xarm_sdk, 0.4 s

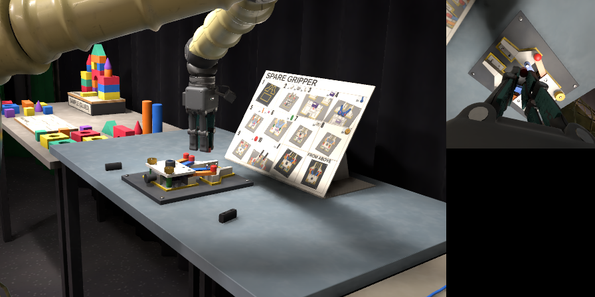R 643 -158 105, 0 0 -100, -92 -40 0, 15. Base. Camera -123 -1125 408, 63 73 -25, 76 -65 2
arm.set_servo_cartesian([642.6, -157.8, 105.5, -179.9, -0.1, -66.7])
arm.set_gripper_position(114)
base.move(0.0, 0.0, 0.0)

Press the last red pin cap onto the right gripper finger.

arm.set_servo_cartesian([636.4, -164.2, 87.5, -180.4, -0.1, -66.3])
arm.set_gripper_position(0)
